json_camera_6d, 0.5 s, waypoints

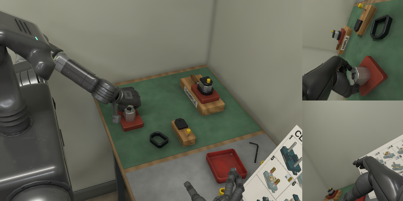R 146 195 822, 1 -53 85, 93 -30 -20, 96, tips 15 -12 123, 21 106 124, 4 106 125, -13 107 122, -28 104 102. L -91 32 1360, -16 37 91, -94 21 -26, 23, tips 15 -20 124, 15 -71 126, 7 -45 62, -10 -43 56, -22 -42 51. Base. Camera 955, 0 -77 -64
{"right": {"position": [0.146, 0.195, 0.822], "rotation": [-0.360, -0.792, -0.493, 0.933, -0.302, -0.196], "gripper": 0.096, "thumb": [0.015, -0.012, 0.123], "index": [0.021, 0.106, 0.124], "middle": [0.004, 0.106, 0.125], "ring": [-0.013, 0.107, 0.122], "little": [-0.028, 0.104, 0.102]}, "left": {"position": [-0.091, 0.032, 1.360], "rotation": [0.290, 0.903, -0.317, -0.943, 0.213, -0.255], "gripper": 0.023, "thumb": [0.015, -0.020, 0.124], "index": [0.015, -0.071, 0.126], "middle": [0.007, -0.045, 0.062], "ring": [-0.010, -0.043, 0.056], "little": [-0.022, -0.042, 0.051]}, "base": [0.000, 0.000, 0.000]}

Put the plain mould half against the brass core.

{"right": {"position": [0.146, 0.195, 0.822], "rotation": [-0.358, -0.792, -0.494, 0.934, -0.301, -0.196], "gripper": 0.096, "thumb": [0.015, -0.012, 0.123], "index": [0.021, 0.106, 0.124], "middle": [0.004, 0.106, 0.125], "ring": [-0.013, 0.107, 0.122], "little": [-0.028, 0.104, 0.102]}, "left": {"position": [-0.091, 0.032, 1.360], "rotation": [0.290, 0.903, -0.317, -0.943, 0.214, -0.255], "gripper": 0.031, "thumb": [0.015, -0.013, 0.124], "index": [0.015, -0.078, 0.126], "middle": [0.007, -0.045, 0.064], "ring": [-0.010, -0.043, 0.058], "little": [-0.022, -0.041, 0.052]}, "base": [0.000, 0.000, 0.000]}
